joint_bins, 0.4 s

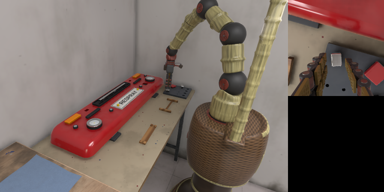R joints 40 18 35 88 1 40 -59, 471 -364 871, 0 0 -100, 32 -95 0, 37. Torso joints 192. Base. Camera 69 958 1471, 37 -81 -46, -90 -43 3

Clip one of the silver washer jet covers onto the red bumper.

128 130 129 127 127 126 128 71 128 128 128 128
